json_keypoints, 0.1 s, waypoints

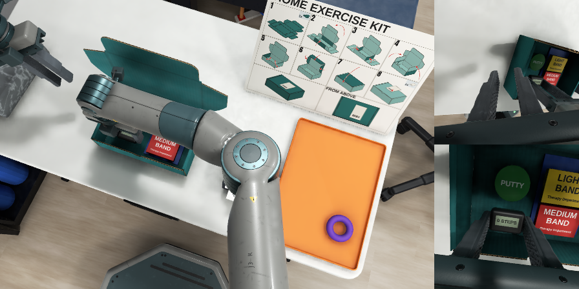R 521 228 791, -1 -1 -100, 0 -100 1, 54. L 578 402 901, 0 -42 -91, 42 -82 38, 26. Base. Camera 317 -93 1767, 25 9 -96, 33 -94 0
{"right": {"points": [521.9, 229.1, 911.2, 521.2, 265.4, 791.0, 521.2, 191.5, 791.4]}, "left": {"points": [578.1, 453.1, 1009.3, 587.9, 383.4, 909.4, 568.3, 421.5, 891.6]}, "base": [0.0, 0.0, 0.000]}

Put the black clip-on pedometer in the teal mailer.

{"right": {"points": [522.0, 227.4, 879.2, 521.4, 257.7, 759.3, 521.3, 197.9, 759.1]}, "left": {"points": [577.8, 452.1, 1010.0, 587.5, 382.9, 909.7, 568.0, 421.3, 892.1]}, "base": [0.1, 0.2, 0.001]}
